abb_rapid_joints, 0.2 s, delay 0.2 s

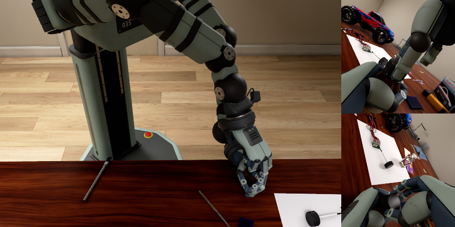R joints 115 -3 31 74 38 -2 5, 645 -95 82, 1 1 -100, 97 -23 1, 21, tips 11 21 104, 22 56 105, 4 53 104, -8 34 50. L joints 69 -6 46 43 -32 33 13, 665 -126 42, 43 -90 -10, -90 -43 0, 0, tips 13 -33 100, 17 -39 101, 4 -34 99, -9 -36 100. Torso joints 653. Camera 844 -570 659, -54 54 -65, 71 70 -1
T_ROB_R: MoveAbsJ [115.5,-2.8,30.7,73.8,38.4,-1.8,5.3], vmax, fine, tool0;
T_ROB_R: g_MoveTo 21.0;
T_ROB_R: Set_thumb [11.4,21.1,104.0];
T_ROB_R: Set_index [22.5,55.9,104.9];
T_ROB_R: Set_middle [4.3,53.5,104.4];
T_ROB_R: Set_ring [-8.3,33.8,50.4];
T_ROB_L: MoveAbsJ [68.7,-5.6,46.3,42.9,-31.5,32.6,13.4], vmax, fine, tool0;
T_ROB_L: g_MoveTo 0.0;
T_ROB_L: Set_thumb [13.0,-32.8,99.5];
T_ROB_L: Set_index [17.2,-38.8,101.4];
T_ROB_L: Set_middle [3.9,-34.5,98.6];
T_ROB_L: Set_ring [-9.2,-36.0,99.7];
Set_torso [652.6];

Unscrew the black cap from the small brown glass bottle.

T_ROB_R: MoveAbsJ [117.0,1.0,28.3,77.3,27.4,-0.9,-6.9], vmax, fine, tool0;
T_ROB_R: g_MoveTo 6.3;
T_ROB_R: Set_thumb [19.5,67.5,74.9];
T_ROB_R: Set_index [15.8,29.3,92.1];
T_ROB_R: Set_middle [3.9,30.1,90.5];
T_ROB_R: Set_ring [-8.3,34.7,48.4];
T_ROB_L: MoveAbsJ [68.7,-5.7,46.3,43.0,-31.6,32.7,13.2], vmax, fine, tool0;
T_ROB_L: Set_thumb [16.9,-56.8,87.6];
T_ROB_L: Set_index [15.2,-15.3,85.4];
T_ROB_L: Set_middle [4.5,-33.2,97.7];
T_ROB_L: Set_ring [-9.0,-33.7,97.9];
